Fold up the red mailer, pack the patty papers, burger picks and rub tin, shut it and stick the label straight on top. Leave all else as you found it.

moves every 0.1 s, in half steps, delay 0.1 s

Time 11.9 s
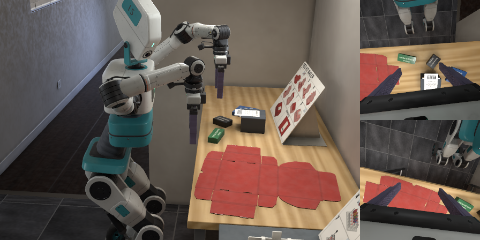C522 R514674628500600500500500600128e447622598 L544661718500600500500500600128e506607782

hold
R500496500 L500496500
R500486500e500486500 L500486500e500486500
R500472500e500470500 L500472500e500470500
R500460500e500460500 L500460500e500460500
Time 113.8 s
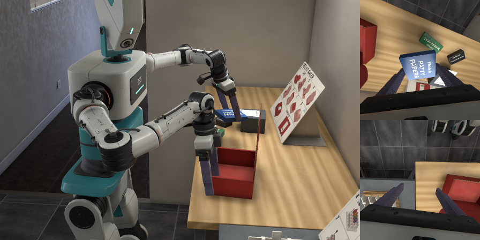C522 R528678548517599497520500598110e463626500 L556675681532594512466500594102e510627740

L470494394499520499500e551496435
L473496394499522499500e548484433
L478498393499522499500e545476427
L484500393499522499500e542482419
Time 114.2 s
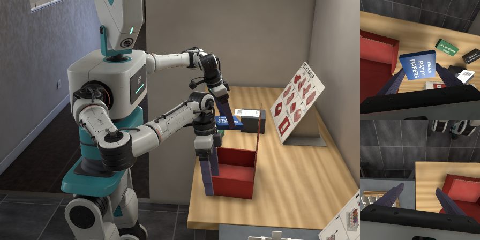C522 R528678548516599497520500598110e463626500 L549674658535593506481500598102e521624725

L490506393500522497500
L497510391500522497500
L502514391500522497500
L506516392498520496500
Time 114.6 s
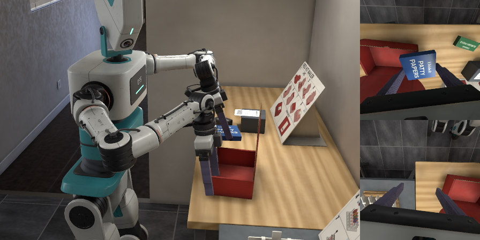C522 R528678548516599497520500598110e463627500 L548676634537593501498500600102e528624705

L508516393498520496500
L509516392498522496500e506502416
L509516392498522496500e501502416
L508514399498520496500e497502424
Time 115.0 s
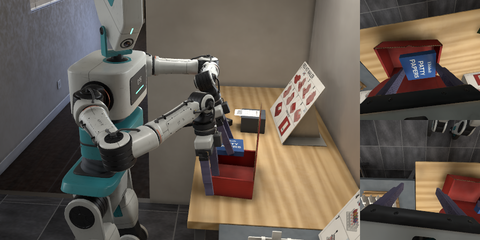C522 R528678548517599497520500598110e463626500 L549680610539592496513499599102e530625685

L506508437498512496500
hold
hold
hold
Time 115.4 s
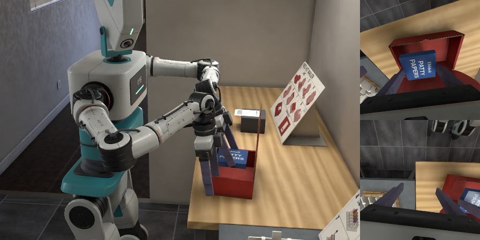C522 R528678548517599497520500598110e463627500 L550681599540591492520499598102e529625679

L500500500
hold
hold
R497500500
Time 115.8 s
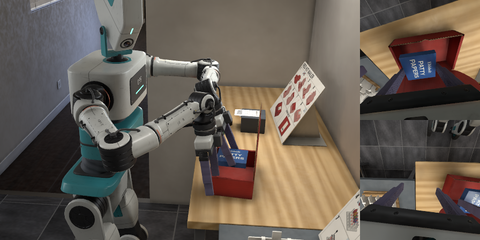C522 R528678548517599497520500598110e463627500 L550681599540591492520499598102e529625679

hold
hold
hold
L506540500
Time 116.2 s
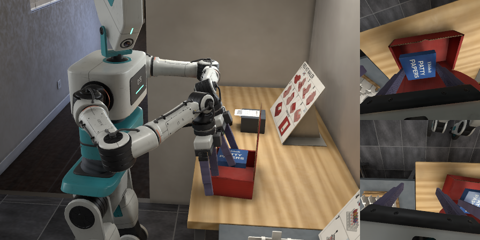C522 R528678548517599497520500598110e463627500 L550681599540591492520499598102e529625679

L508580500
L506594500
L500584500
R500500500 L497566500e496528502
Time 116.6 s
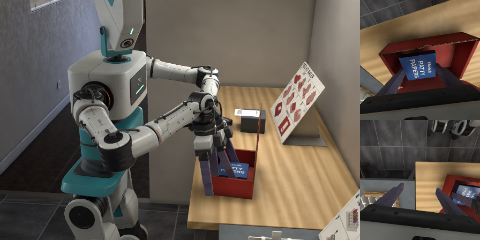C522 R528678548516599497520500598110e463627500 L551699599540591492520499598102e528635679

L500544500500500500512
L500522500
hold
hold
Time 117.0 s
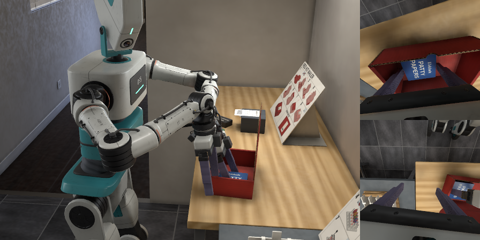C522 R528678548517599497520500598110e463627500 L551706599540591492520499598114e528637679

hold
hold
L496454502
L492408503
L489394509499498501500
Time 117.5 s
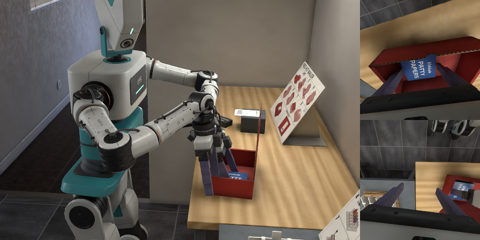C522 R528678548516599497520500598110e463627500 L551699599540591492520499598114e528633680

L487404520497492503500e506450517
L488430554496476507500e506460538
L494456587495462512500
L499478602494456513500
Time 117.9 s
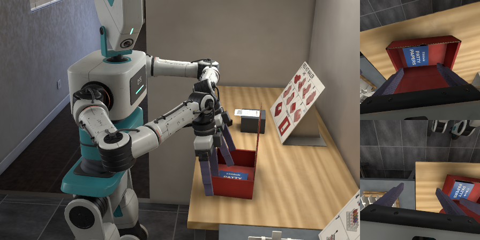C522 R528678548517599497520500598110e463627500 L548680608538592494508503600114e530625688

L502492607494456513493
L499502608496456513500
L494508608498454511487e485496581
L488510608496454510500e478496586
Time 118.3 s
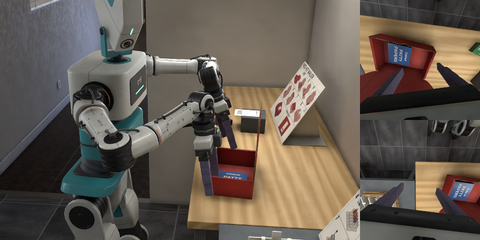C522 R528678548517599497520500598110e463627500 L548679631530595501475507597114e528626707

L486510607498454509480e474500582
L486512607499454510500e470484581
L488512605500456508494e464482581
L488510605502456507500
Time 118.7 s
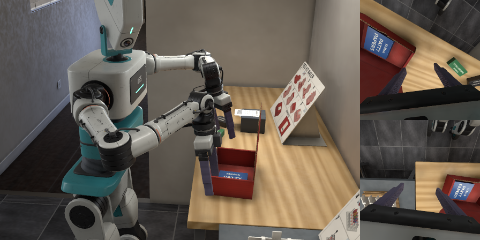C522 R528678548516599497520500598110e463627500 L545681654522597508443507582088e520624725

L486510607502454507493
L486510607502454507500
L488510605503456506493
L488512605504456504500
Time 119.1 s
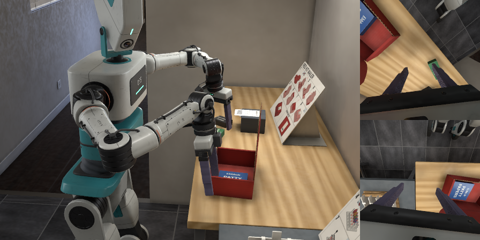C522 R528678548517599497520500598110e463627500 L543683678514598515418503558075e509626741

L489510598506458503500e448494550
L491504560504474501500
L497502519
L500502500
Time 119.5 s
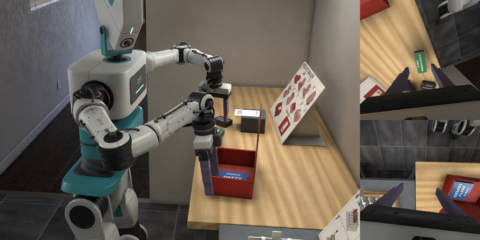C522 R528678548517599497520500598110e463626500 L540685694508598519407501536074e502625748

hold
hold
hold
L508538515
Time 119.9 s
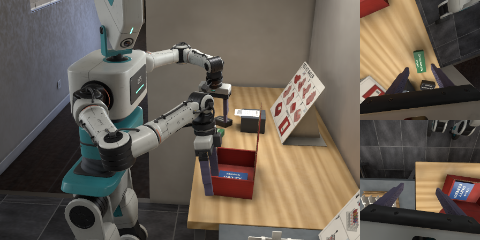C522 R528678548517599497520500598110e463626500 L540685694508598520407500536074e502625748

L514574529
L510576525
L505560513
L502554504
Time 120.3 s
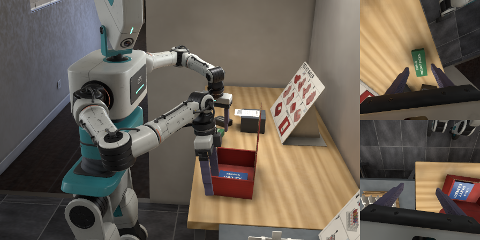C522 R528678548517599497520500598110e463626500 L543700699508598520407500536074e499629750

L500550503
L501530501
L500510500
hold
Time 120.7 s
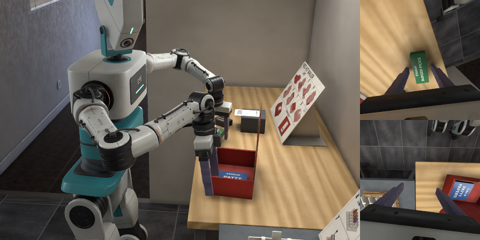C522 R528678548517599497520500598110e463626500 L543707699508598520407500536074e499632750

L500500500500500500460
L500500500500500500460
L500498500500500500460
hold
L500500500500500500467
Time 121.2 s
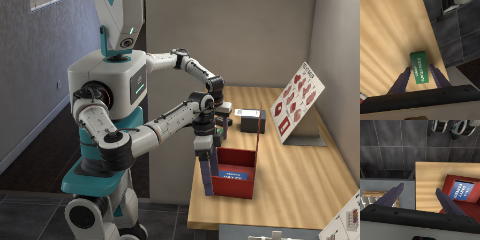C522 R528678548517599497520500598110e463626500 L543706699508598520407500536045e499632750

hold
hold
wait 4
L500456497
L501416490499504501500
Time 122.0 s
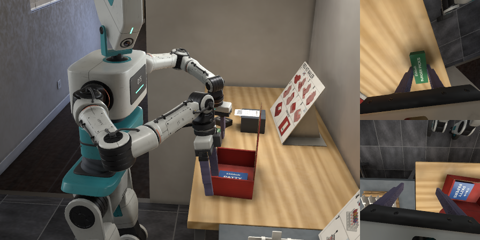C522 R528678548517599497520500598110e463626500 L542706699508598520407500536043e499631750

L505414462497520503500e525474482
L510436430499538504500e544478467
L513454412499548504500
L513468403497552503500
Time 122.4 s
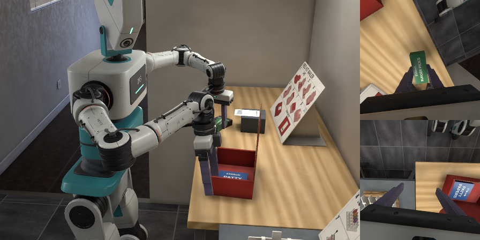C522 R528678548517599497520500598110e463626500 L544689688510598517416499554043e507626743

L513474400496552502500
L514478399496552502500
L515482397497554500500
L517486396497554500500e542488433
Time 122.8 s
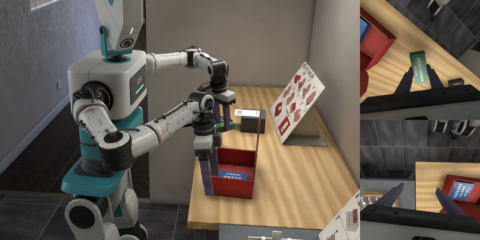C522 R528678548517599497520500598110e463626500 L547683666513599510444499583043e518626729

L518490397497552497500
L517494399498552496500
L518496397498554496500
L518498397500554497500
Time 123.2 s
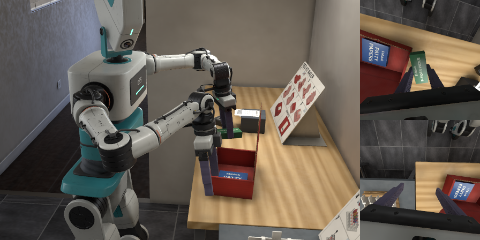C522 R528678548517599497520500598110e463627500 L550682644517598503482500598043e526624713

L518498397500552494500
L518496406500548494500
L510498442500530494500e507490460
L503500481e501492490
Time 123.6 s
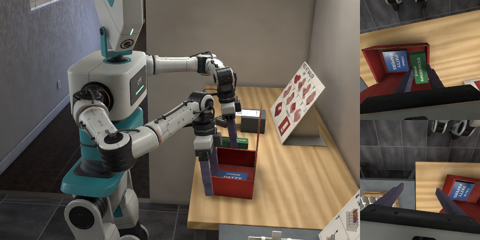C522 R528678548517599497520500598110e463627500 L554681623520598497519499598043e529623698

hold
L500500503499500501500
hold
hold
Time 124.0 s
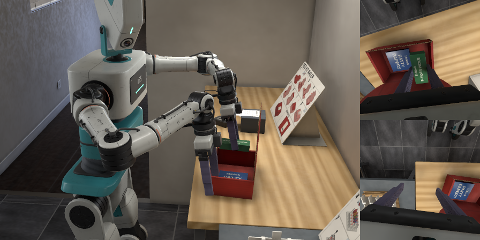C522 R528678548517599497520500598110e463626500 L554681622521598496521500598043e529623699

L504540501
L508582500
L506596500
L501588499
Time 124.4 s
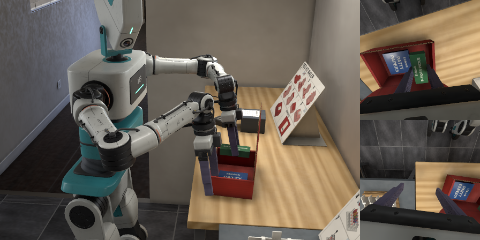C522 R528678548517599497520500598110e463626500 L555693622520598496521499598043e529630698

L500568500
L500544500499500499512
L500522500
hold
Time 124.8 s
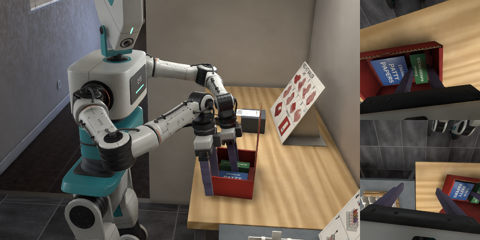C522 R528678548517599497520500598110e463626500 L555706622521598496520500598043e528636698

hold
hold
hold
hold
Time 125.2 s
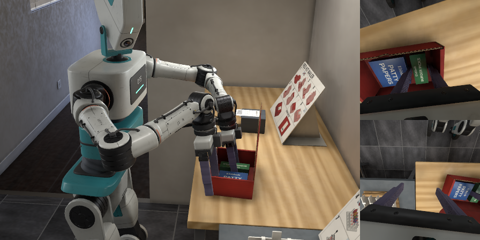C522 R528678548517599497520500598110e463626500 L555706622521598496520500598055e528636698

L500500500
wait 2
L496456502e504470504
L493410505
L491396519500502500500
L490410537501504501500
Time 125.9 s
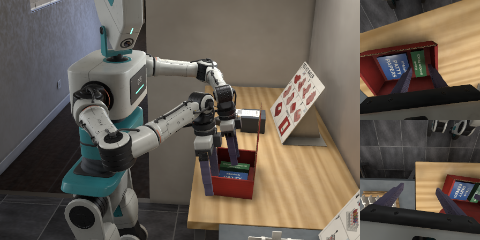C522 R528678548517599497520500598110e463626500 L554691624521598496521500598055e529628701

L493436567501508501500
L494460589501512501500
L496476602501514501500
L496482605501514501500e459488598
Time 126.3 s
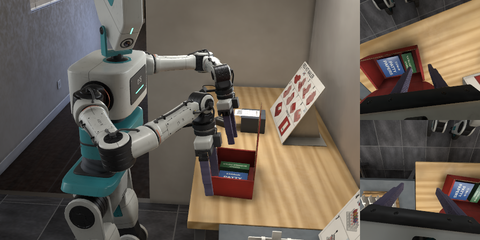C522 R528678548517599497520500598110e463626500 L553680642521598494529499596055e524624718

L496484605501514501500
L498484603501514501500
L495486604500514503500
L495486604501514501500
